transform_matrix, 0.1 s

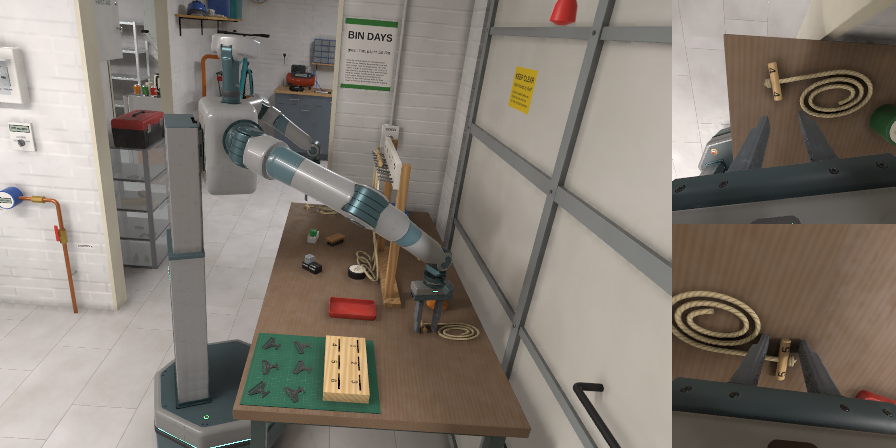R 597 -556 16, 0 0 -100, -99 16 0, 48. L 533 516 80, 1 0 -100, 99 -15 1, 47. Base. Camera -177 -1628 899, 34 86 -39, 94 -34 8
right matrix: -0.159 -0.987 0.004 0.597 -0.987 0.159 0.001 -0.556 -0.002 -0.003 -1.000 0.016; gripper: 0.048
left matrix: 0.154 0.988 0.006 0.533 0.988 -0.154 -0.004 0.516 -0.003 0.006 -1.000 0.080; gripper: 0.047
base: 0.000 0.000 0.000

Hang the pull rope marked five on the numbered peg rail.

right matrix: -0.159 -0.987 0.004 0.597 -0.987 0.159 0.001 -0.555 -0.002 -0.004 -1.000 0.014
left matrix: 0.154 0.988 0.005 0.534 0.988 -0.154 -0.004 0.516 -0.003 0.006 -1.000 0.080
